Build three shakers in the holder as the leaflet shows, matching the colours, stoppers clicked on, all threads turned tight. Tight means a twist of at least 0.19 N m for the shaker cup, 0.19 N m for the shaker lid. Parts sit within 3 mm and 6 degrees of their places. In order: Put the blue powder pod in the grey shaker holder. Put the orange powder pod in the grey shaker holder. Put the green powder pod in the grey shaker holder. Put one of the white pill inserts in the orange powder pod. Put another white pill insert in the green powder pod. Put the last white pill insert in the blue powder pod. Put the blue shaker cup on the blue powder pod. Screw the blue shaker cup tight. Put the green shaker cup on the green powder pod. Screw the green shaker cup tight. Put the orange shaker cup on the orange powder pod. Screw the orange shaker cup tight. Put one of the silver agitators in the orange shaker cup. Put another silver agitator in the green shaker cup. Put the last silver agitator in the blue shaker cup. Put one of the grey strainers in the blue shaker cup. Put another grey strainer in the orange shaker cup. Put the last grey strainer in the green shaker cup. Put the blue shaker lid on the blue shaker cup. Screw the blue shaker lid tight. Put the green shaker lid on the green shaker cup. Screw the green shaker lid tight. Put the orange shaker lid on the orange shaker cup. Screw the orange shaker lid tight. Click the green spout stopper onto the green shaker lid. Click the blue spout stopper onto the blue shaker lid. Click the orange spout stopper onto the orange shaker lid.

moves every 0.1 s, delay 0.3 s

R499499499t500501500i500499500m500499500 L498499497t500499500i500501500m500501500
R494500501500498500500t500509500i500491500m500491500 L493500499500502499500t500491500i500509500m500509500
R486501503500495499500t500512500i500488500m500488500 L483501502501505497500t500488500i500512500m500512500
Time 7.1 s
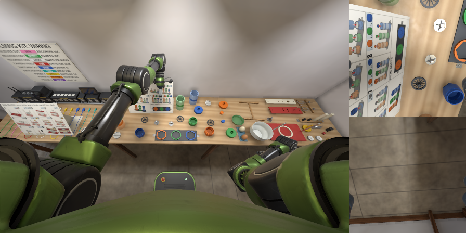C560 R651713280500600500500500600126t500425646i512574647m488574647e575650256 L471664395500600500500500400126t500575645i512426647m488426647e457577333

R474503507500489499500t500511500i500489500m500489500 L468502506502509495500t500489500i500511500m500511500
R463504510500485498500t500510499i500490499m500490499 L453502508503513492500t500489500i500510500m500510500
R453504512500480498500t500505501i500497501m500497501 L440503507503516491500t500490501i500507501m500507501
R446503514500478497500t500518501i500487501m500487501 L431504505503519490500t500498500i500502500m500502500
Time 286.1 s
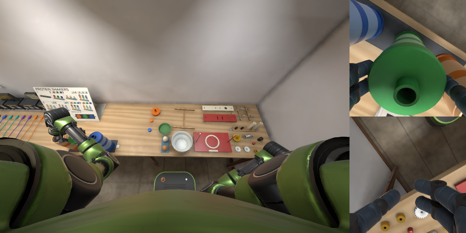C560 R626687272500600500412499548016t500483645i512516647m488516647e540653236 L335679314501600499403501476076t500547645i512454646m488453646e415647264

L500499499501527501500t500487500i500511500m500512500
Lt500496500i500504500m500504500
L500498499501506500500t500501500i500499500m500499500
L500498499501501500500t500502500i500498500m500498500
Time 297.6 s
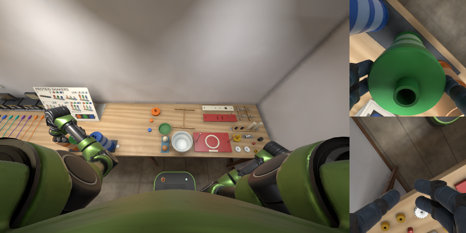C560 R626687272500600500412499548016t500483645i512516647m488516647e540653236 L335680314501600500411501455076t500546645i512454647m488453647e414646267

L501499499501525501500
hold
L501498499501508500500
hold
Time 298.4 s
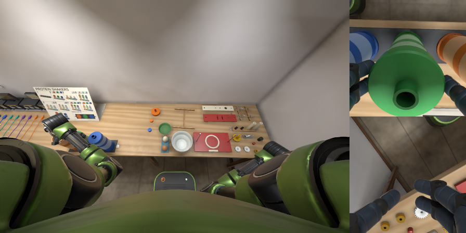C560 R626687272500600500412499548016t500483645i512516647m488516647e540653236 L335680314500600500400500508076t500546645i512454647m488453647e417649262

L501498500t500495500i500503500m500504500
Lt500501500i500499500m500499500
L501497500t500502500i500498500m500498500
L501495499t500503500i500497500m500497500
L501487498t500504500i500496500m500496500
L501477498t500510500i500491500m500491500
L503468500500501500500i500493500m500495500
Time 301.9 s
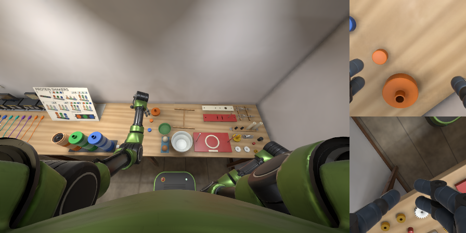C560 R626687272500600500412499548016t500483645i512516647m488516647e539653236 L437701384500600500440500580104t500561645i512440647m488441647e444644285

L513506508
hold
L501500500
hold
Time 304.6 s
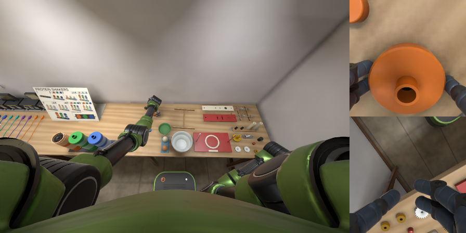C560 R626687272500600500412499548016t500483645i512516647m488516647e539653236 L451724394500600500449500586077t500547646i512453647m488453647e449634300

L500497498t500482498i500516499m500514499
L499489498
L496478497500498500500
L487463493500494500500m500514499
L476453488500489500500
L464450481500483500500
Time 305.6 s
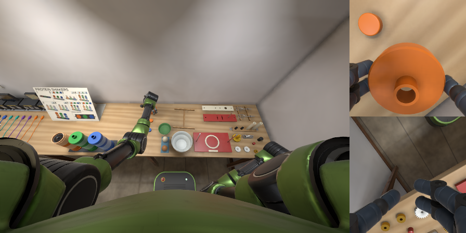C560 R626687272500600500412499548016t500483645i512516647m488516647e539653236 L442708390500600500437500577076t500546645i512453647m488453647e445641290

L441472479499474500500
L441475479499473500500
L440477480499474501500
L440479481500474501500
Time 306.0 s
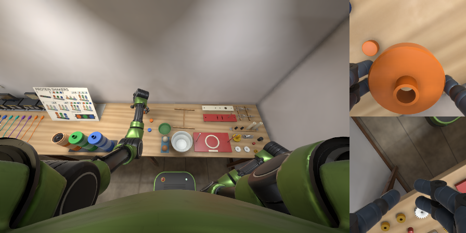C560 R626687272500600500412499548016t500483645i512516647m488516647e539653236 L425697383501600500418500558076t500546645i512453647m488453647e440643286

L440480481500474501500
L440481482500474500500
L440482482499474500500
L440483482499474500500
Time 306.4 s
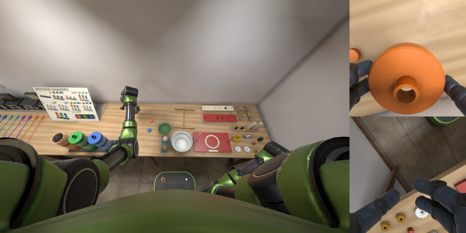C560 R626687272500600501412499548016t500483645i512516647m488516647e540653236 L404690376500600501404500529076t500546645i512453647m488453647e435643286

L441483482499474500500
L441484481500474501500
L441484480500474501500
L441485480500474501500
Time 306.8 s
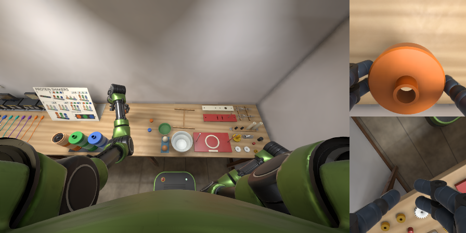C560 R626687272500600500412499548016t500483645i512516647m488516647e540653236 L386685371501600500400501502076t500546645i512453647m488453647e428641288

L442485479500474500500
L443485478500474500500
L444486477500474500500
L444487475499474500500
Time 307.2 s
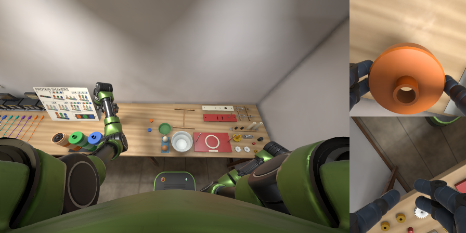C560 R626687272500600501412499548016t500483645i512516647m488516647e540653236 L370681366500600500403500477076t500546645i512453647m488453647e421638291

L445487474499474501500
L446487472499474501500
L447487470500474501500
L448487468500474500500
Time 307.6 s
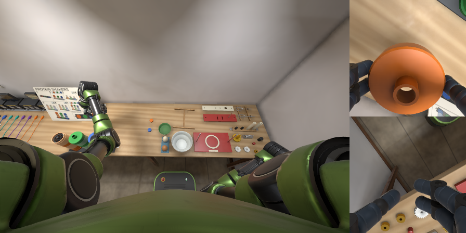C560 R626687272500600500412499548016t500483645i512516647m488516647e540653236 L350677358501600500415500448076t500546645i512453647m488453647e411633294

L449488466500474500500
L451489464500474500500
L452489461500475500500
L453490459500475500500
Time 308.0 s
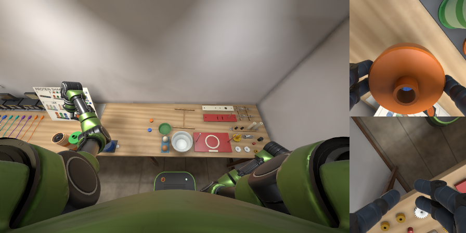C560 R626687272500600501412499548016t500483645i512516647m488516647e540653236 L336674350500600500430500429076t500546645i512453647m488453647e401627294

L455491456500474500500
L457492453500474501500
L459494450500474501500
L461498446500475501500
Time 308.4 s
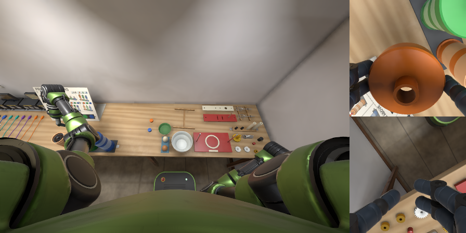C560 R626687272500600501412499548016t500483645i512516647m488516647e540653236 L319671336501600501455501411076t500546645i512453647m488453647e391621292

L464503446500476500500
L473510455500480500500
L482515467500486500500
L491514481
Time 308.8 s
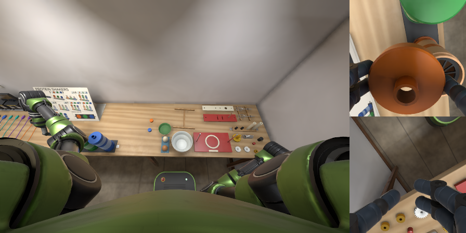C560 R626687272500600501412499548016t500483645i512516647m488516647e540653236 L307671320500600501481501402076t500546645i512453647m488453647e382617287

hold
hold
hold
hold
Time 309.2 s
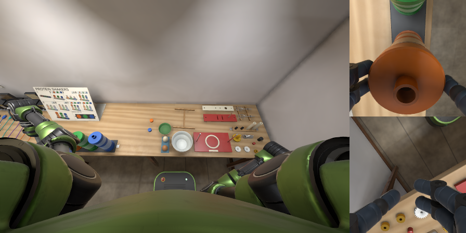C560 R626687272500600501412499548016t500483645i512516647m488516647e540653236 L304675314500600501490501401076t500546645i512453647m488453647e378615284

hold
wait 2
L502498499
L503498499
hold
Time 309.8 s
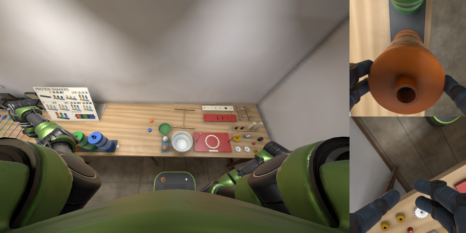C560 R626687272500600500412500548016t500483645i512516647m488516647e540653236 L303675314500600501490501401076t500546645i512453647m488453647e378615284

hold
hold
hold
hold
L502500499
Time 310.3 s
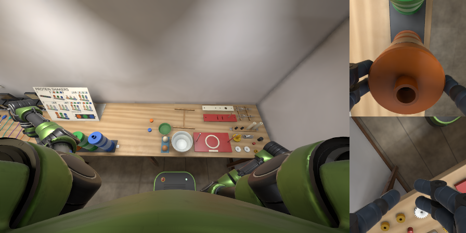C560 R626687272500600500412500548016t500483645i512516647m488516647e540653236 L304675314500600501490501401076t500546645i512453647m488453647e378616284

L502507499500499499500
L502512499
L501512500500500500500
L500507500499504501500
L500502500500522501500
L500500499500542501500
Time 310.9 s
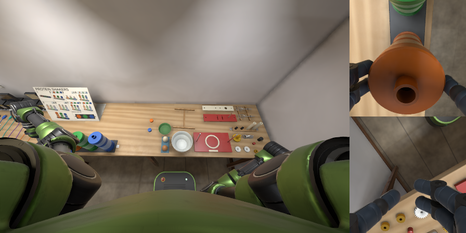C560 R626687272500600500412499548016t500483645i512516647m488516647e540653236 L304678314501600500490500400076t500546645i512453647m488453647e378615284

L501500499500559500500
L501500499499568500500
L501500499499572501500
L501501499500573501500
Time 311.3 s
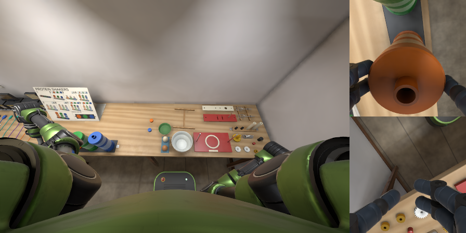C560 R626687272500600500412499548016t500483645i512516647m488516647e540653236 L303678315501600501450501413076t500546645i512453647m488453647e382621282

L501500498500573501500
L501500499501571501500
L500500499501564502500
L500500499501554502500
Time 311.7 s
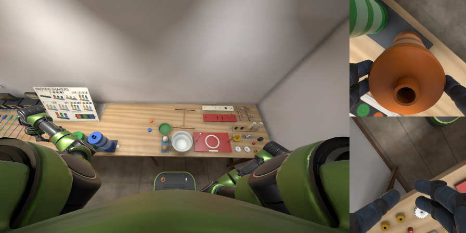C560 R626687272500600500412500548016t500483645i512516647m488516647e540653236 L304679315502600499404501472076t500547645i512453647m488453647e391632275

L500500499501536502500
L501500499501520501500
hold
hold
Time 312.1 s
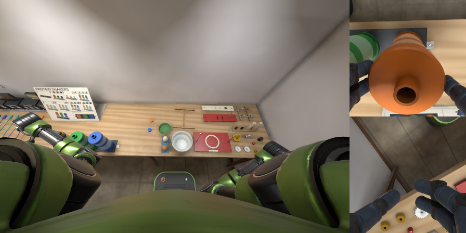C560 R626687272500600500412499548016t500483645i512516647m488516647e540653236 L303679315500600499403500523076t500546645i512453647m488453646e395637269

hold
hold
Lt500487499i500512499m500510499
L501500499500499500500t500496500i500504500m500504500
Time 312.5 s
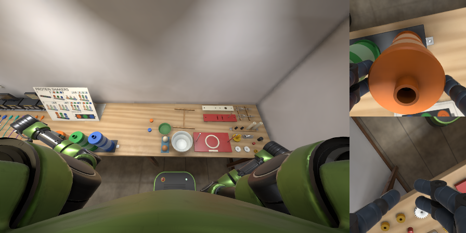C560 R626687272500600500412499548016t500483645i512516647m488516647e540653236 L303679315500600500405500530076t500547645i512453646m488453646e395637269

L501500499500498500500t500501500i500499500m500499500
L501500499500494500500t500502500i500498500m500498500
L501500499500478500500t500503500i500497500m500497500
L501499498500460500500t500504500i500496500m500496500
L501499498500445500500t500507500i500494500m500495500
L500498499500437501500t500505500i500496500
